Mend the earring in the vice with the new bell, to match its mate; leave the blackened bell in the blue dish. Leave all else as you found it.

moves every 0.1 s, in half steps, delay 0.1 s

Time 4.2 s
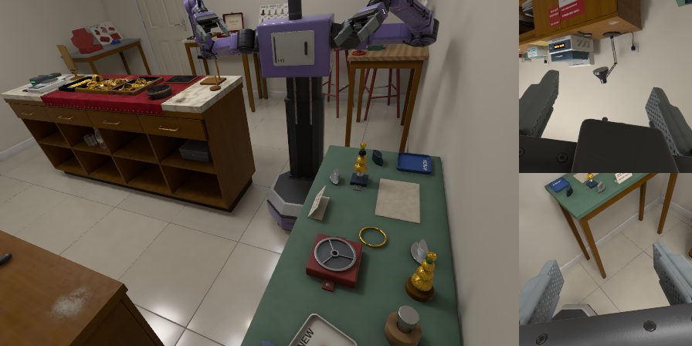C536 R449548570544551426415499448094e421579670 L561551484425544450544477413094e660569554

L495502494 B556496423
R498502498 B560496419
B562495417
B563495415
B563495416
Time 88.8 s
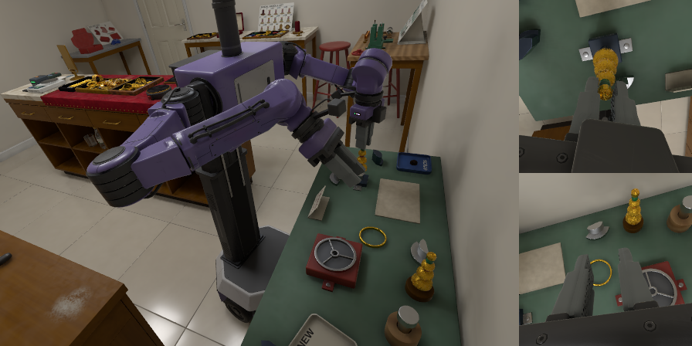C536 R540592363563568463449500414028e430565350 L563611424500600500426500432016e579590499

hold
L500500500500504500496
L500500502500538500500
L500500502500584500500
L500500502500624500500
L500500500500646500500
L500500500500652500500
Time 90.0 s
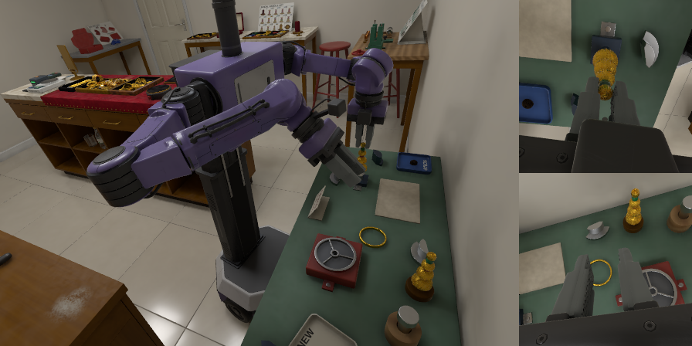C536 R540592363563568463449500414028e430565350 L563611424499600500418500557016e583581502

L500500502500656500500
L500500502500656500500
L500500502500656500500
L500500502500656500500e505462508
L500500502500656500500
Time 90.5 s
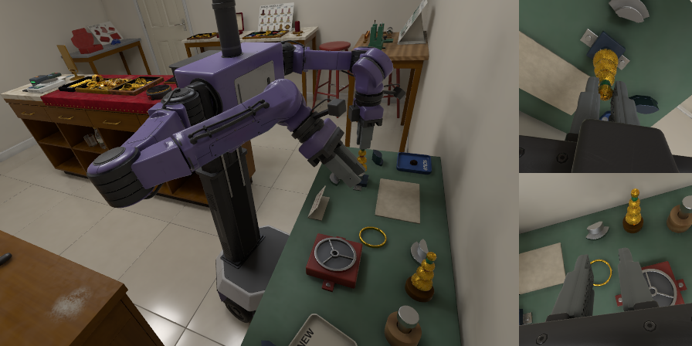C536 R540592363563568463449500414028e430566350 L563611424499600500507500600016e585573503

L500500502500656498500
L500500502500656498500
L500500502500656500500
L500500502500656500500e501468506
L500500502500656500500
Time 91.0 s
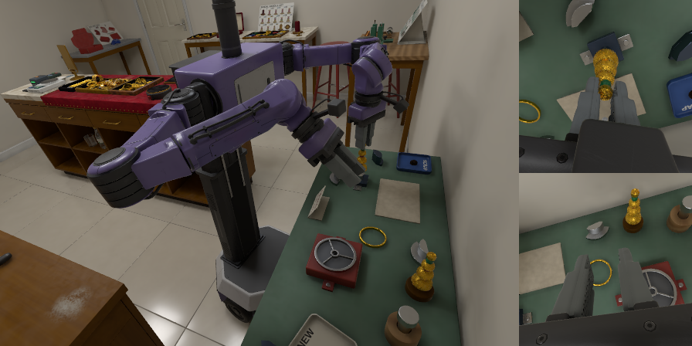C536 R540592363563568463449500414028e430566350 L563611424500600500584500554016e585566504

L500500502500656500500
L500500502500656500500
L500500502500656500500e498474502
L500500502500656500500
L500500502500656500500
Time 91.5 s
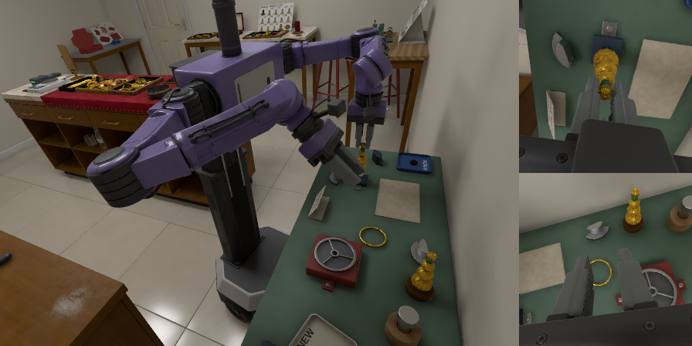C536 R540592363563568463449500414028e430566350 L563611424500600500584500446016e585559505

L500500502500656500500
L500500502500656500500
L500500502500656500500e496478500
L500500502500656500500
L500500502500656500500
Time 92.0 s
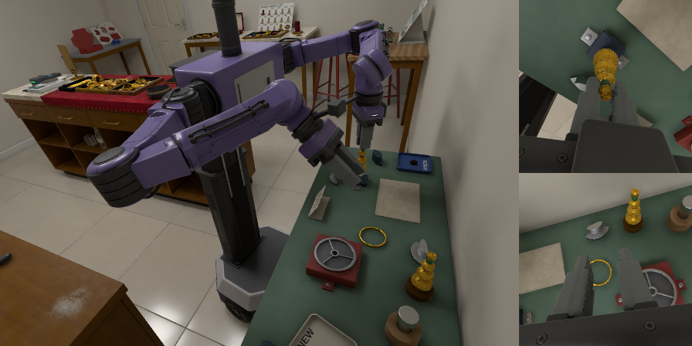C536 R540592363563568463449500414028e430566350 L563611424499600500507500400016e584554505

L500502502500656500500
L500502502500654500500
L500502502500620500500
L500500502500574500500
hold
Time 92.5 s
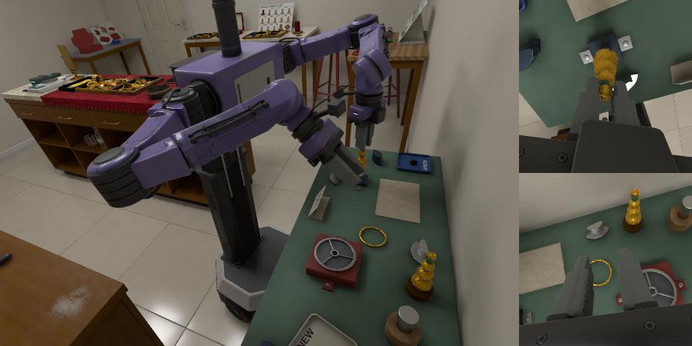C536 R540592363563568463449500414028e430566350 L563611424499600500413500450016e583550505

hold
hold
hold
L500500502500500500510
L500500502500500500509
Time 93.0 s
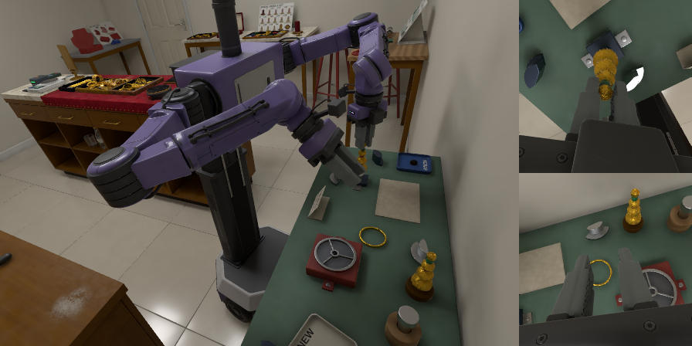C536 R540592363563568463449500414028e430566350 L563611424499600500407500463016e583549505

L500500500500498500500
L500500500500462500500e502508500
L500500498500418500500
L500500500500376500500
L500500500500356498500e506526501
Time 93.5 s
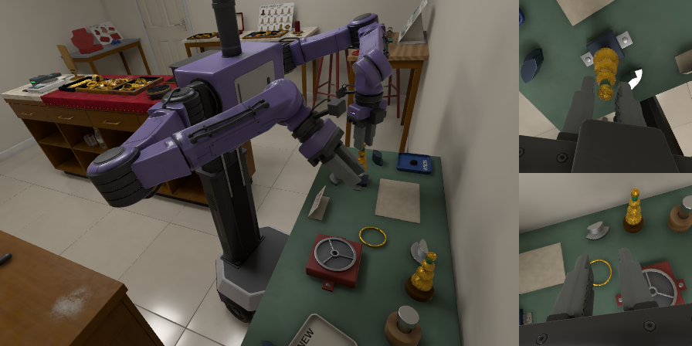C536 R540592363563568463449500414028e430566350 L563611424499600500413500450025e583550505

L500500502500348500500
L500500500500346500500
L500500500500344500500
L500500500500344500500
L500500500502344500500
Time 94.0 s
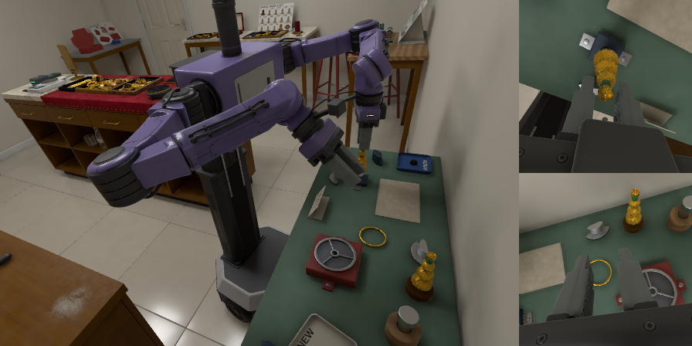C536 R540592363563568463449500414028e430566350 L563611424500600500493500400025e584555505

L500500500500344500500e504530500
L500500500500344500500
L500500500500344500500
L500500500500344500500
L500500500500344500500
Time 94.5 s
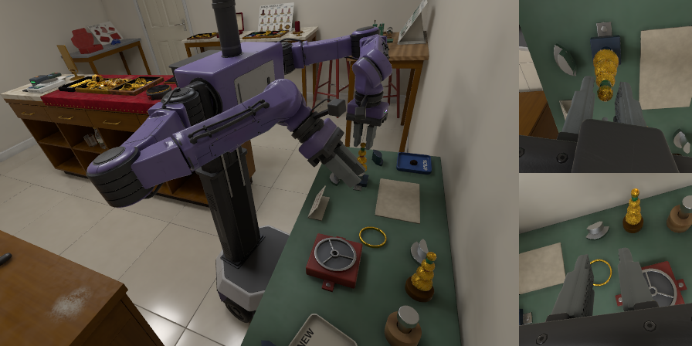C536 R540592363563568463449500414028e430566350 L563611424500600500583500444025e585560505

L500500500500344500500e502536498
L498500500500346500500
L498500500502346500500
L500500500502344500500
L500500500502344500500
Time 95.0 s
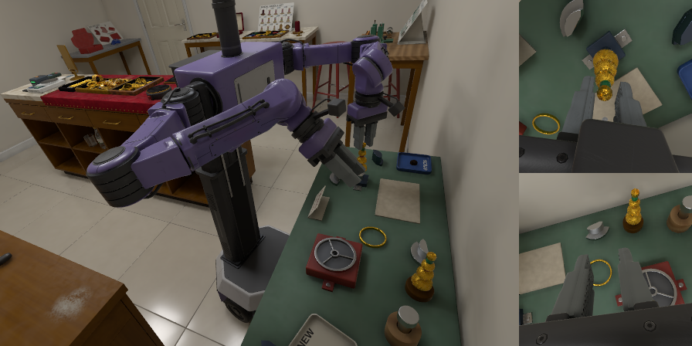C536 R540592363563568463449500414028e430566350 L563611424500600500591500542025e585566504

L500500500500344500500
L500500500500344500500e495544492
L500500502500344500500
L500500502500344500500
L500502500502344500500
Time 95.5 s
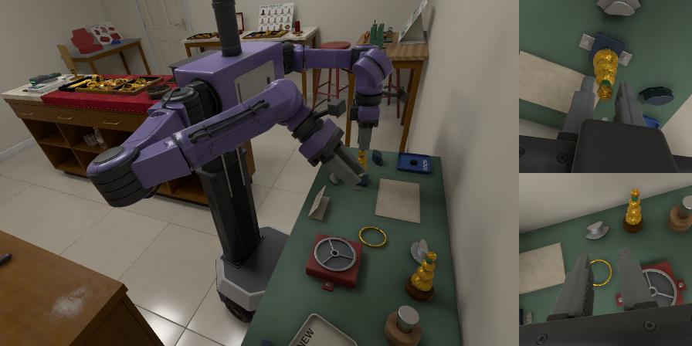C536 R540592363563568463449500414028e430565350 L563611424499600500510500599025e585573503

L500500500502346500500
L500500500502346500500
L500500500500344500500
L500500500500344500500
L498500500500344500500
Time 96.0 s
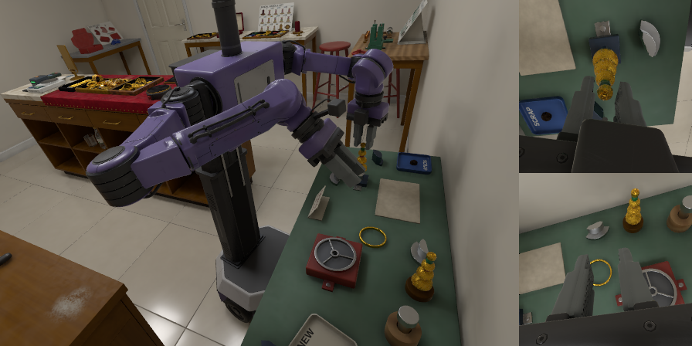C536 R540592363563569463449500414028e429565350 L563611424499600500427499568025e583580502

L498500500502344500500
L498500500502344500500
L500500500502348500500
L500500500500382500500
L500500500500428500500
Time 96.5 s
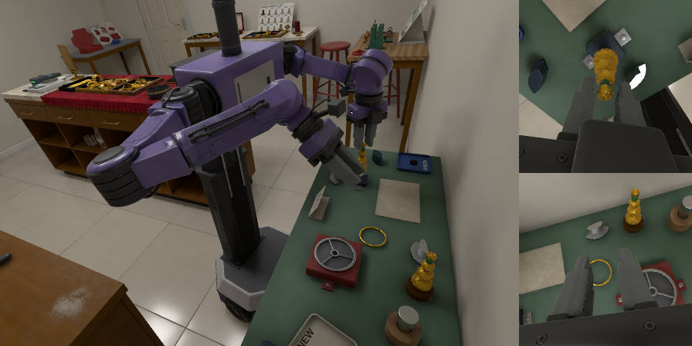C536 R540592363563568463449500414028e429565350 L563611424500600500408500461025e581588500

hold
L500500500500490500500
hold
hold
L500500500500500500495
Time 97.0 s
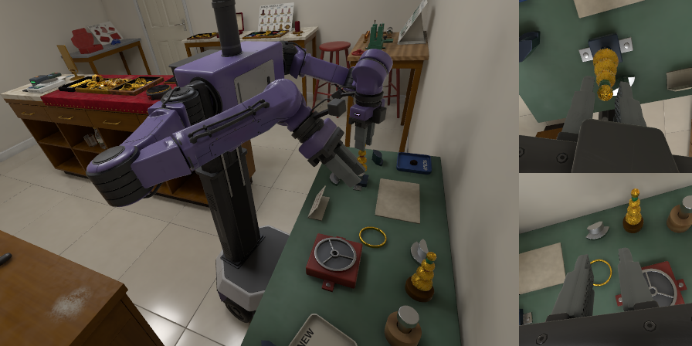C536 R540592363563568463449500414028e429565350 L563611424499600500425500434025e580590499

hold
L500500502500500500495
hold
L500500502500500500495
hold
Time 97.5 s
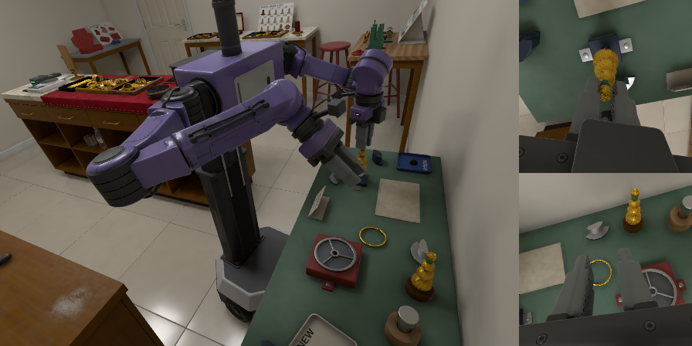C536 R540592363563568463449500414028e429565350 L563611424499600500425500434016e580590499

L500500502500504500495
L500500502500538500504
L500500502500582500500
L500500502500622500500
L500500502500644500500
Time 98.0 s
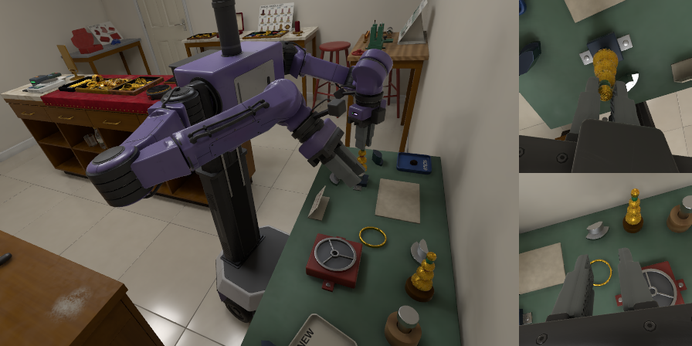C536 R540592363563568463449500414028e429565350 L563611424499600500412500452016e580589499

L500500502500654500500
L500500502500656498500
L500500502500658498500
L500500502500658498500e511464509
L500500502500658500500
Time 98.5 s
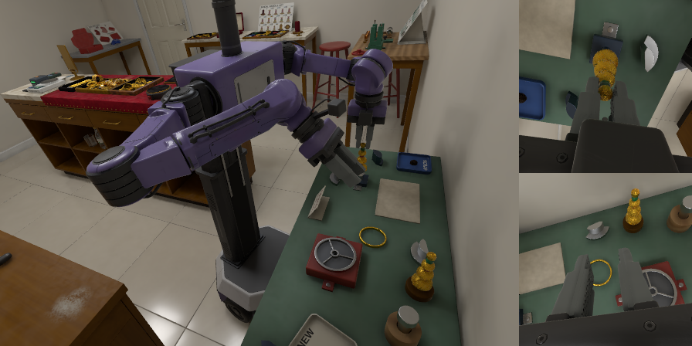C536 R540592363563568463449500414028e429565350 L563611424500600500413500549016e583582502

L500500502500656500500
L500500502500656500500
L500500502500656500500
L500500502500656498500
L500500502500656498500
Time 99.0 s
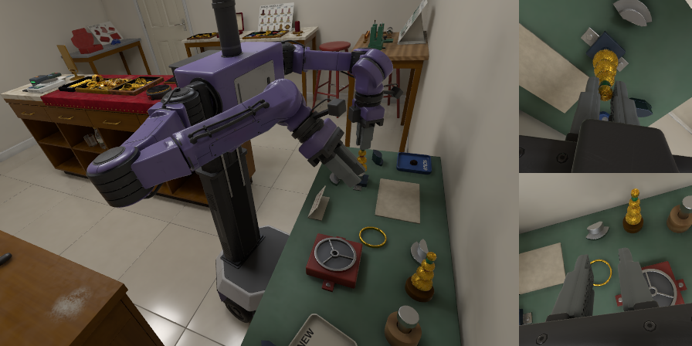C536 R540592363563568463449500414028e430566350 L563611424499600500498500600016e584575503

L500500502500656500500
L500500502500656500500e503466506
L500500502500656500500
L500500502500656500500
L500500502500656500500
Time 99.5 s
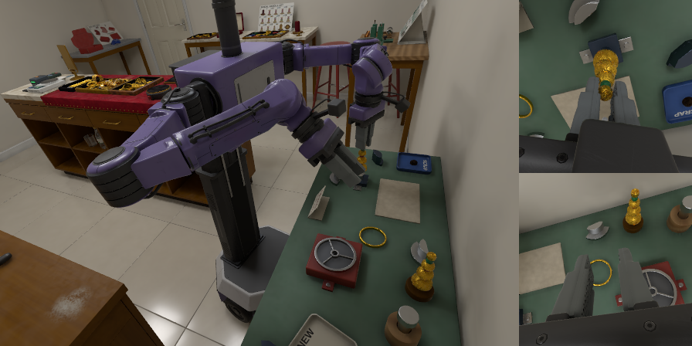C536 R540592363563568463449500414028e430566350 L563612424500600500585500553016e585567504

L500502500500656500500
L500502500500656500500
L500502500500656500500e498472502
L500502500500656500500
L500502502500656500500
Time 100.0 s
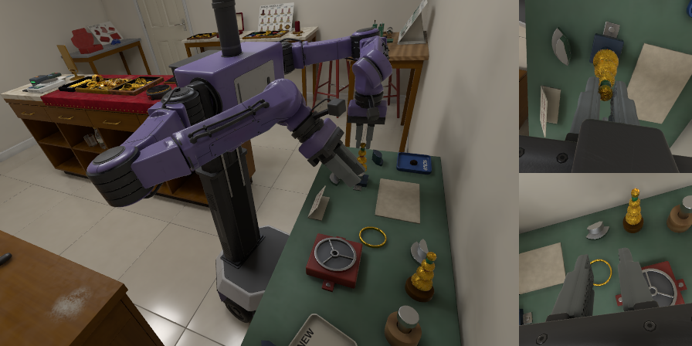C536 R540592363563568463449500414028e430566350 L563612424500600500589500454016e585560505

L500502502500656500500
L500502502500656500500e498480504
L500502502500656500500
L500502502500656500500
L500502502500656500500
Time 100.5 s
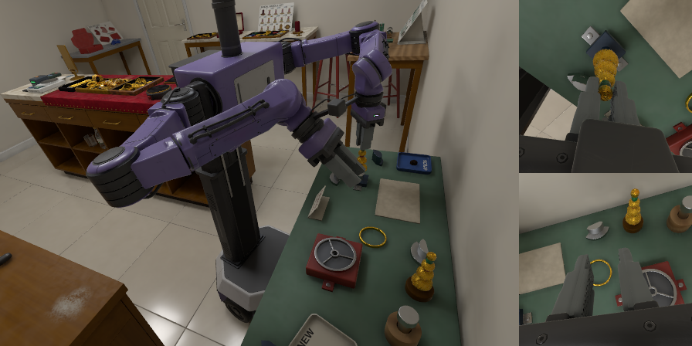C536 R540592363563568463449500414028e430566350 L563612424500600500506500400016e584556505

L500502502500656500500
L500502502500656500500
L500502502500652500500
L500500502500618500500e496486498
L500500500500574500500
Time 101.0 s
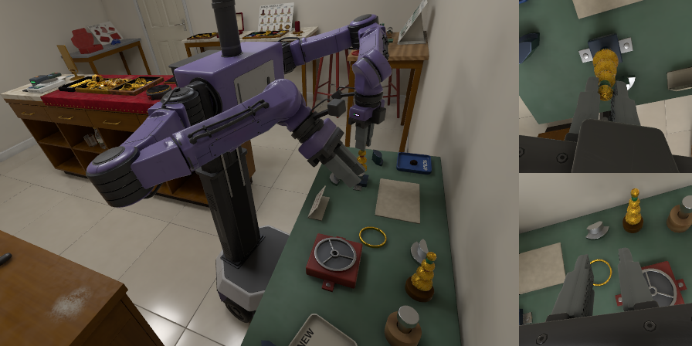C536 R540592363563568463449500414028e429565350 L563612424500600500424500435016e583551505

hold
hold
hold
hold
L500500500500500500521
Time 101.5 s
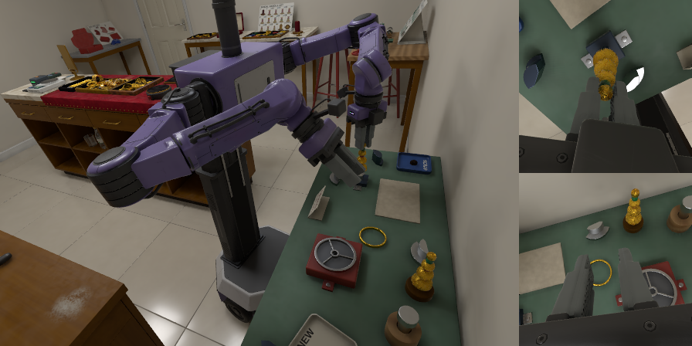C536 R540592363563568463449500414028e430566350 L563612424500600500407500463015e583550505

hold
hold
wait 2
L500484500
L500466500
L504442502496498498500
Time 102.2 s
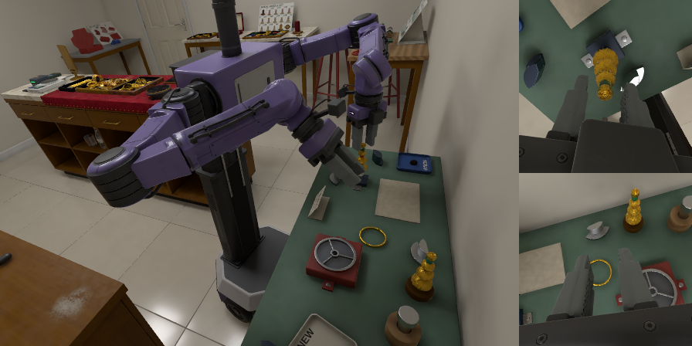C536 R540592363563568463449500414028e430566350 L563611424500600500407500463036e583550505

L511428505491494495500
L523432508479486490500
L537448512468478485500
L550464517458472482500
L556472519454468480500
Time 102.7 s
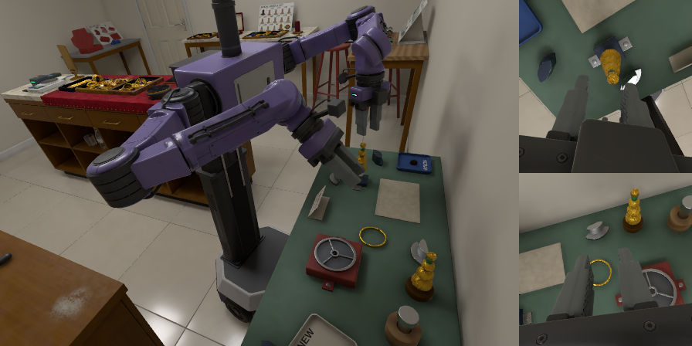C536 R540592363563568463449500414028e430566350 L565600425504600492409500458036e583545511

L558474521452466479500e507528596
L558474521452466477500
L558474521452466477500
L558474521452466477500
L556472521454468478500
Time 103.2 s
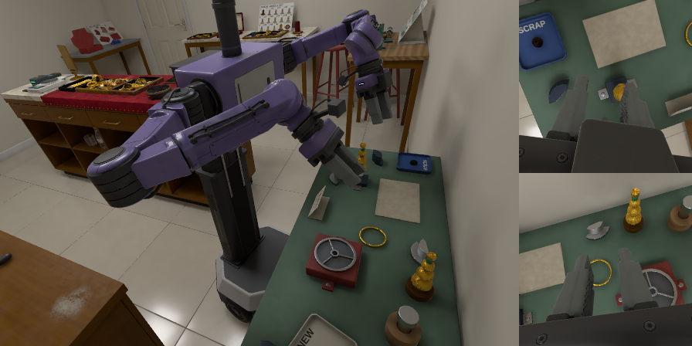C536 R540592363563568463450500414028e430566350 L578595429525589462422495438036e584550529

L554472521456470480500
L544476518462474484500
L534482515471480487500
hold
L511494505491494495500
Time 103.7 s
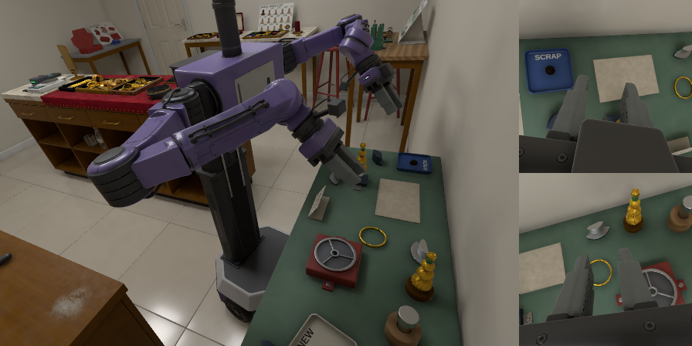C536 R540592363563568463449500414028e430566350 L587590432543573447433486427036e582554543

L504498502
hold
hold
hold
hold
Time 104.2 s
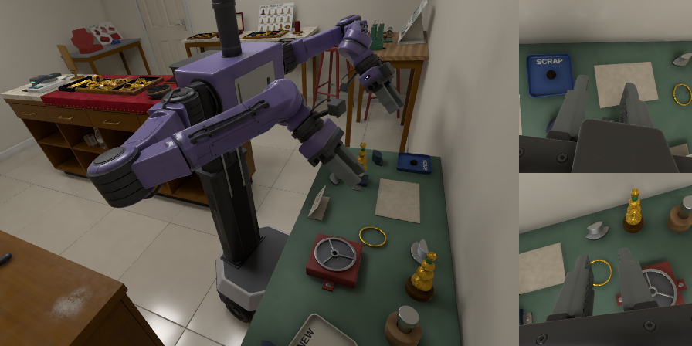C536 R540592363563568463449500414028e430566350 L588590433545571446434485426036e582555544

hold
hold
hold
hold
hold
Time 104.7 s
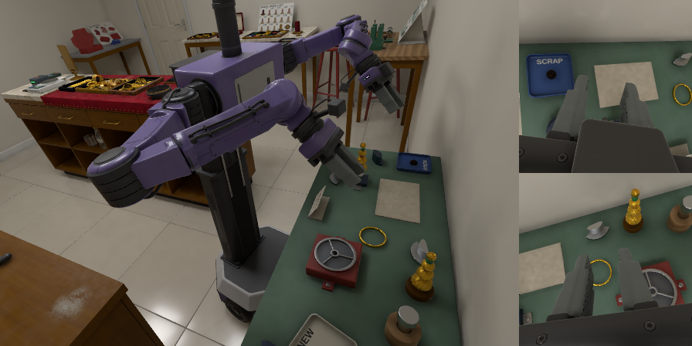C536 R540592363563568463449500414028e430566350 L588590433545571446434485426036e582555544

done
